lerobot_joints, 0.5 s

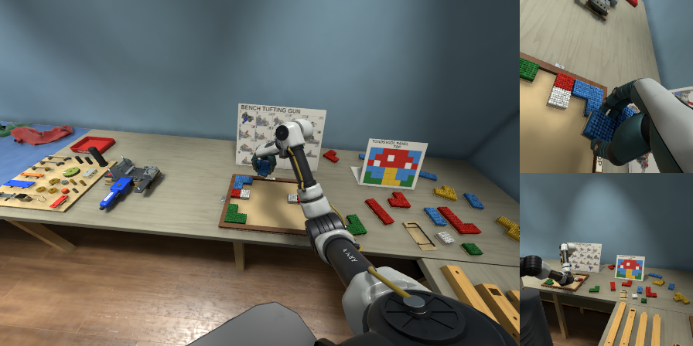R joints 43 25 95 50 -100 -30, 577 -299 124, 0 0 -100, 73 68 0, 34, tips 15 22 124, 24 71 125, 6 70 125, -10 43 56, -22 42 51. Torso joints 258. Base. Head -26 38. Camera 124 -42 600, 64 -34 -69, -43 -90 5
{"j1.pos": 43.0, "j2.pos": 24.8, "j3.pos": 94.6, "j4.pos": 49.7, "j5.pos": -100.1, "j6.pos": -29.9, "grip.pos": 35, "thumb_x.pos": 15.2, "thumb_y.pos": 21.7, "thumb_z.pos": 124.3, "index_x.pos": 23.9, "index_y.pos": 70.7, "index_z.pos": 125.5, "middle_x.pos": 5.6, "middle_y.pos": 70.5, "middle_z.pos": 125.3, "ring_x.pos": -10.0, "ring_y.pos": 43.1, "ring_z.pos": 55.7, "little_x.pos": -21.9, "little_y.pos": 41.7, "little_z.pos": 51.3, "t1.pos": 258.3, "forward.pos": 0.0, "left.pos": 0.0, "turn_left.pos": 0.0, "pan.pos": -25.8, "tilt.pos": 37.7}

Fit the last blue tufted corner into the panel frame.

{"j1.pos": 37.3, "j2.pos": 37.6, "j3.pos": 94.2, "j4.pos": 65.4, "j5.pos": -96.3, "j6.pos": -37.2, "grip.pos": 20, "thumb_x.pos": 16.2, "thumb_y.pos": 37.6, "thumb_z.pos": 120.2, "index_x.pos": 22.5, "index_y.pos": 62.7, "index_z.pos": 123.4, "middle_x.pos": 6.1, "middle_y.pos": 62.4, "middle_z.pos": 123.2, "ring_x.pos": -10.2, "ring_y.pos": 43.4, "ring_z.pos": 55.4, "little_x.pos": -21.4, "little_y.pos": 41.4, "little_z.pos": 51.6, "t1.pos": 258.4, "forward.pos": 0.1, "left.pos": 0.1, "turn_left.pos": 0.0, "pan.pos": -25.7, "tilt.pos": 37.7}
